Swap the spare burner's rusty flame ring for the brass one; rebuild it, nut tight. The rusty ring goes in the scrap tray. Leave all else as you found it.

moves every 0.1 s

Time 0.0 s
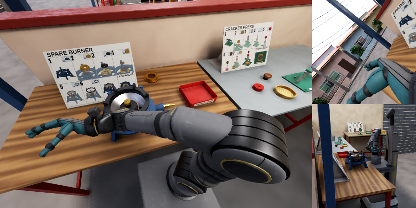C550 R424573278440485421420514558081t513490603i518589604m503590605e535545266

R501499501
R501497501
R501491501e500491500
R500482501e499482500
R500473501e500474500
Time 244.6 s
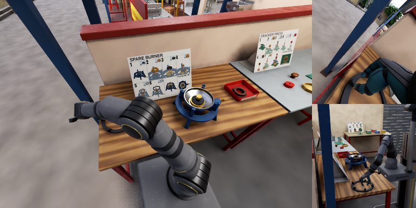C550 R419643345500600500479500598013t512521604i513557605m505536563e491562289

hold
hold
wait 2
R501506500
R501513500
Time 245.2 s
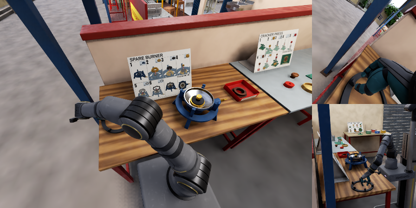C550 R419643345500600500480500598013t512521604i513557605m505536563e491562289

R501519500
R500521500
R501518501
R501514501
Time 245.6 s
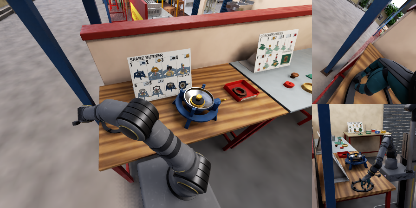C550 R419650345500600499479501598013t512521604i513557605m505536563e489564289

R501509501
hold
hold
hold
hold
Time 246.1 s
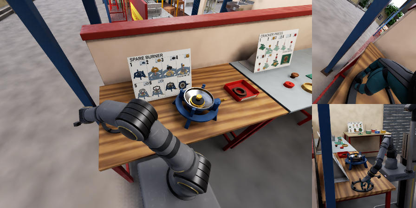C550 R419651345500600500479500598013t512521604i513557605m505536563e488565290

Rt500503500i500498500
Rt500505500i500496500
hold
Rt500504500i500496500
Rt500504500i500496500
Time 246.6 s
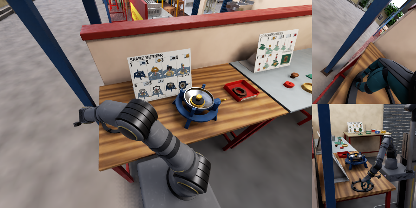C550 R419651345500600500479500598007t513526604i513553605m505536563e488565290

Ri500496500
Rt500504500i500496500
Rt500504500i500496500
Rt500504500i500501500
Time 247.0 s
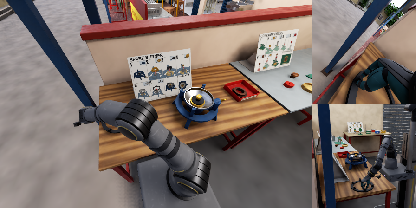C550 R419651345500600500479500598001t513529604i513550606m505536563e488565290

Rt501508497i502490497
Rt504528486i506471484m500500498
Rt507541470i510459467m500500497
Rt509544463i512457460
Rt509544463m500500497
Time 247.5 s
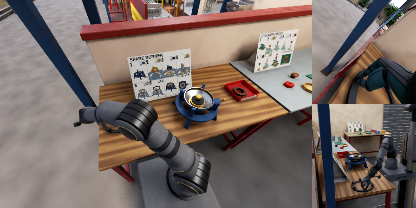C550 R419652345500600500479500598000t513534603i513549605m505537560e488565290

Rt509543464
Rt508541466i512455459m500500497
R501498500500500500500t508540467
hold
Rm500500497
hold
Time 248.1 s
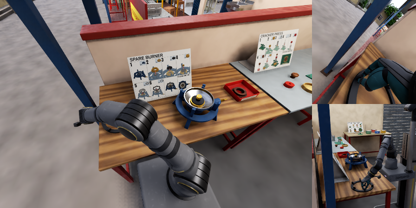C550 R419652345500600500479500598000t513535602i513550605m505537556e488565289

hold
Rm500501498
R501497500
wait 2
R503490501499500504500
